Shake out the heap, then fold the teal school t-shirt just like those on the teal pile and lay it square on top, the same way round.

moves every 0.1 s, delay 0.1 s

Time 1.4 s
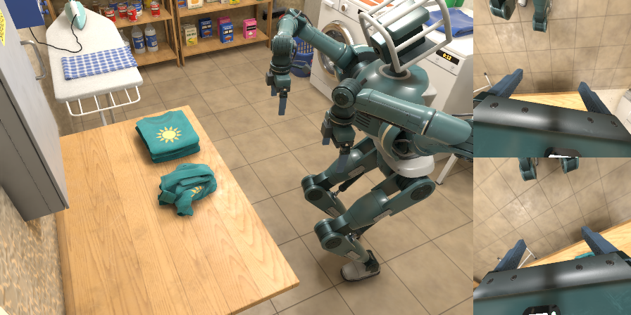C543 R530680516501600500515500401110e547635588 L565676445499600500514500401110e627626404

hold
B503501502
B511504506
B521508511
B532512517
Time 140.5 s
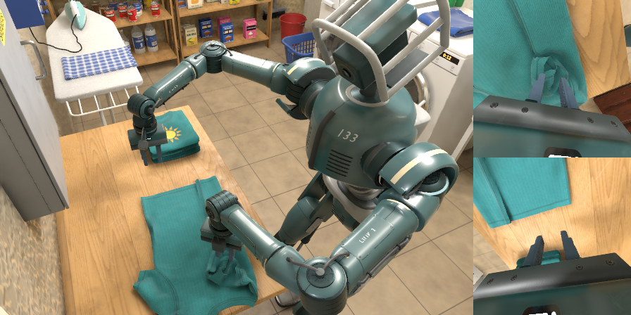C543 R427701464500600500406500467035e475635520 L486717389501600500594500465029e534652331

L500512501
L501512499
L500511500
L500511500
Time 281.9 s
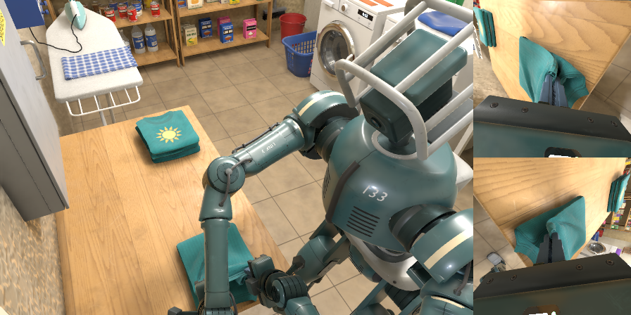C543 R476718363481570569471429565004e488645393 L501716376462570560529571435003e553662275

hold
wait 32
R501501498 L501500499
R501502497 L502501497
R502503496 L502502496
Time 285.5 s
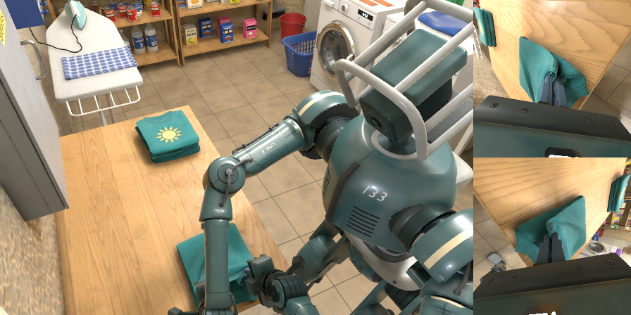C543 R476719363481570569471429565004e488646392 L502716375462570560529571435003e553662275

R501502496 L502503496
R501502496 L502503497
R501502497 L502502497
R502503496 L502502496
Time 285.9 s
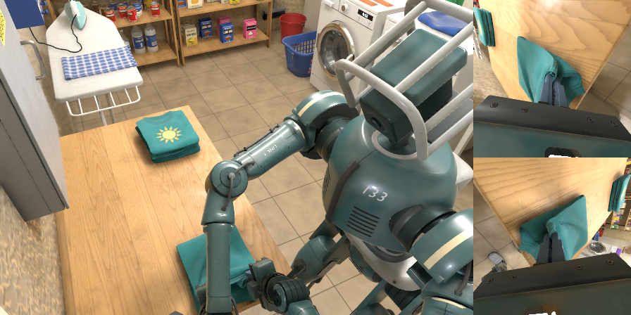C543 R477720361481570569471429565004e489647391 L502717374462570560529571435003e555663274

R502502496 L501502496
L501502498
hold
L500500500
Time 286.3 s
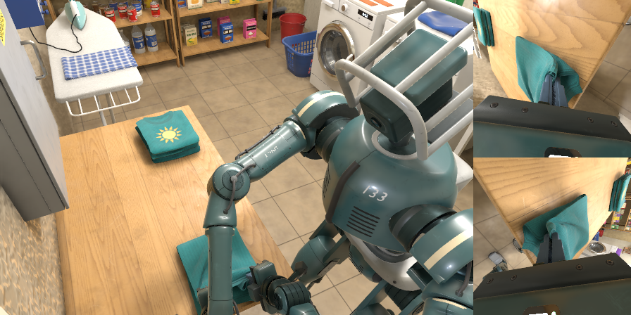C543 R477720360481570568471429565004e490647390 L503718373462570560529571435003e555663274

hold
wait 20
R500500500500500500510 L500500500500500500510
R500500500500500500506 L500500500500500500506
hold
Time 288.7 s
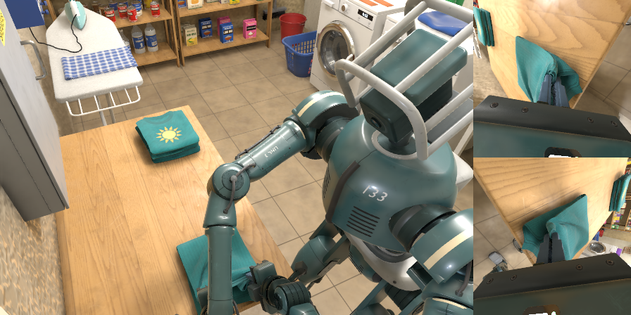C543 R477720360481570568471429565009e490647390 L503718373462571560529571435013e555663274

hold
R500500500500500500509 L500500500500500500510
hold
hold
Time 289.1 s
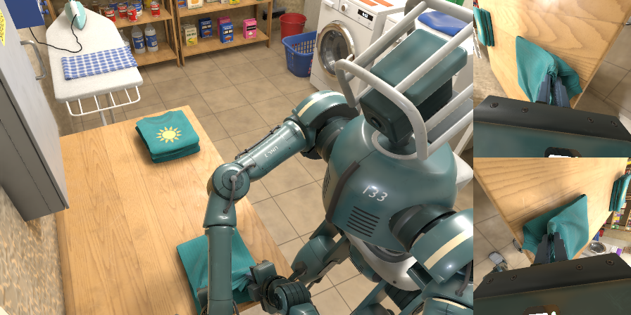C543 R477720360481570568471429565013e490647390 L503718373462570560529571435012e555663274

hold
hold
R501499498499500500500 L501499498499500499500
R502498497498500499500 L502497497498500499500
R502495495497500499500 L502495495497500499500
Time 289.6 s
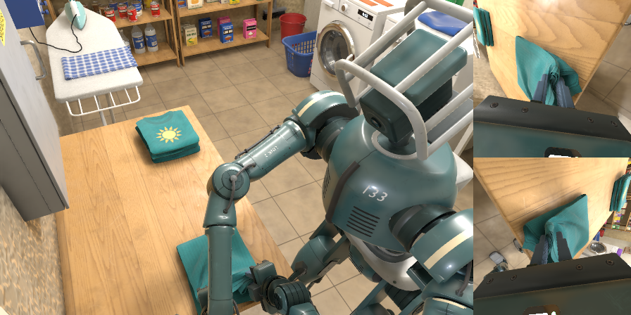C543 R478720359481572567471431566018e490647390 L503718372462572559530569434018e555661273

R503493493497500499500 L503494493497500499500
R504491491497500499500 L504492491497500499500e501485495
R505490489497499498500 L505490489497500499500
R505488488 L504487488498500499500
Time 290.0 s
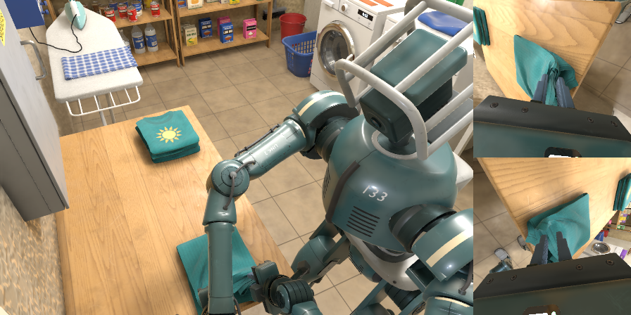C543 R479716356483575564469434569018e490644389 L505714369463575555531566431018e556656271

R505489489498500499500 L504489489498500498500
R503493493 L503493494
R501498498
L500500500
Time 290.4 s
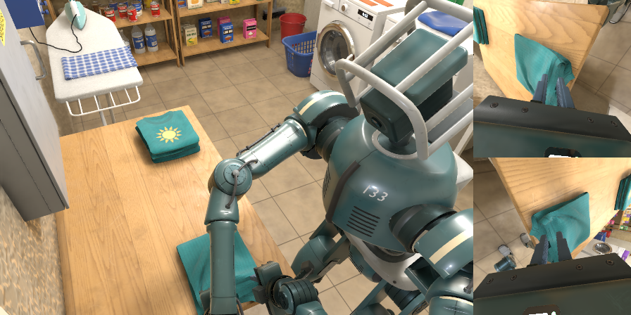C543 R481713353483576563468436570018e491643388 L506711366465576554532564430018e557652270

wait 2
R499501502495500498504 L500501502496500498504
R497501503491500497509 L500501503491500496508
R496500504489500496500 L499501505489501495500
R497500503489499496504 L499501504489501494505
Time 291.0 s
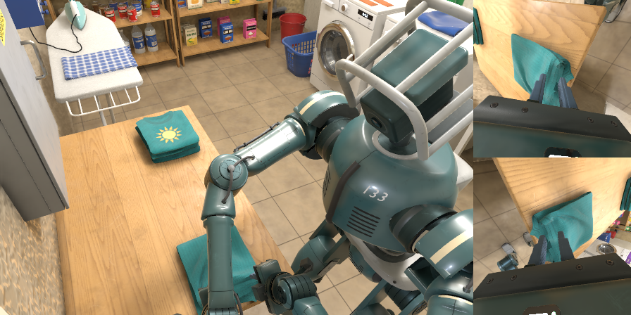C543 R480714353485580558467441574027e488641392 L506711366467580549533559426026e554651272

R497500502489499496500 L500501504490500494500
R497500503489500496504 L500500504490500495504
R497500503489500496500 L500501504489501495500
R497500503489500496505 L499500504489501495504
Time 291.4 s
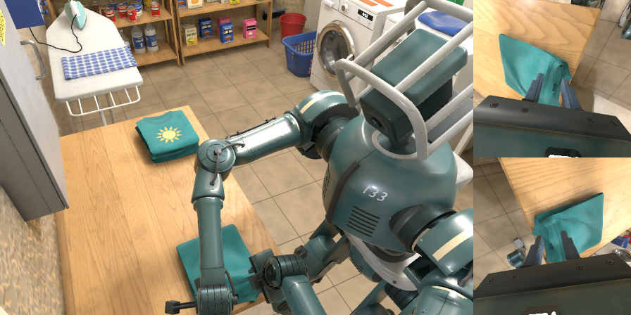C543 R479714355490589544463456582035e482639401 L506712368474589536537544418035e544646278

R497500503489500496500 L500500504490500494500
R497500503489500496504 L500500504490500494504
R497500502489499496500 L500500504489500495500
R498500502489499496500 L499500504490501495500
